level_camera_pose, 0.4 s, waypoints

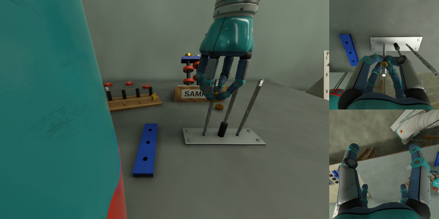R 412 -153 -51, 0 100 0, -53 0 85, 126, tips 0 -73 123, 72 0 123, 0 72 123, -72 0 123. L 106 89 223, -1 100 0, 72 1 70, 10, tips 0 11 123, 11 0 123, 0 -12 123, -12 0 122. Base. Head 58 30. Camera 215, 0 50 87, 100 0 0
R603462237500600500447500585126t500500500i500500500m500500500r500500500 L527522306499600500572501570010t500500500i500500500m500500500r500500500 B500500500 E500500

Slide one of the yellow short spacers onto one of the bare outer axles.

L526531306499600499572501569014t500503500i503500500m500498500r498500500 B500500499
